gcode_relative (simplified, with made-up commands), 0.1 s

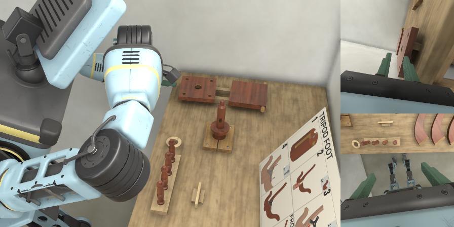R 363 -39 359, 0 0 -100, 0 -100 0, 110. L 456 534 58, 95 -33 0, 0 -1 -100, 29. Base. Camera 428 -813 1018, 1 76 -64, 100 -1 0

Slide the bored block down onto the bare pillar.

T2 G91 G1 X2.2 Y-1.1 Z-5.5
